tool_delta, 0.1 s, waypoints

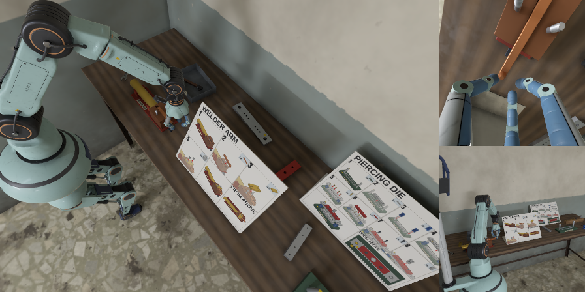R -125 852 575, -1 100 0, 78 1 63, 28, tips 0 -33 147, 13 9 147, -14 9 147. Base. Camera 930, 5 88 48, 100 -6 0

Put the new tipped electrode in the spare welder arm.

R501504500500500501499t500501500i500500500m500499499 B500500500
